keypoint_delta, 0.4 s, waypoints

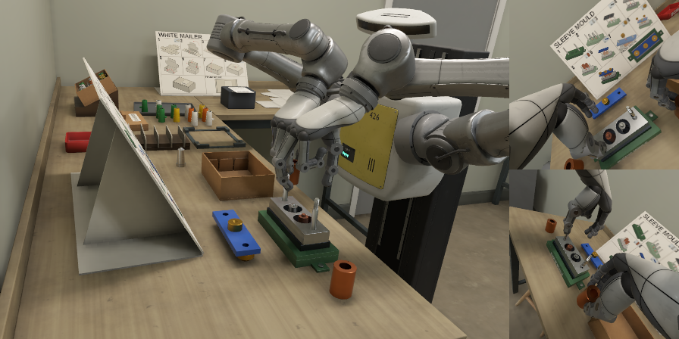R 101 291 836, 0 100 -1, -63 -1 -77, 26, tips 15 28 134, 26 71 135, 6 70 135, -11 47 60. L 109 260 677, 0 100 -1, 95 0 31, 56, tips 13 -14 134, 26 -86 136, 7 -86 136, -11 -44 71. Base. Camera 388, 3 35 94, 100 -8 0

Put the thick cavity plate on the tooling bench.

R501551498492499491510500513t501517496i499491497m500494497r500500500 L495550515502500503494500499t500501500i500500500r500500499 B500500500
